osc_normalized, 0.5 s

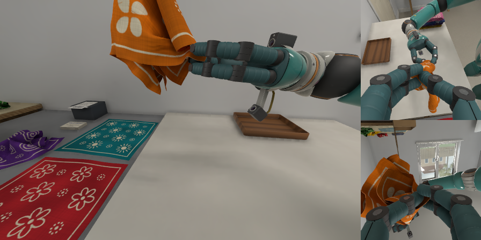R 397 13 1061, -29 95 11, -96 -29 0, 0, tips 0 -5 143, 12 3 144, -12 7 146. L 426 101 1197, -3 -74 -68, -98 15 -12, 0, tips 0 6 144, 12 -5 146, -12 -6 146. Base. Head 8 24. Camera 199 13 1058, 91 13 -41, 14 -99 0

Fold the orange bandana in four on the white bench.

[0.018, -0.201, 0.223, -0.426, -0.211, -0.189, 1.00, 0.000, 0.000, 0.000, 0.000, 0.000, 0.000, 0.000, 0.000, 0.000, -0.002, 0.034, -0.128, -0.076, 0.050, 0.116, 1.00, 0.000, 0.000, 0.000, 0.000, 0.000, 0.000, 0.000, 0.000, 0.000, 0.000, 0.000, 0.000, 0.000, 0.000]
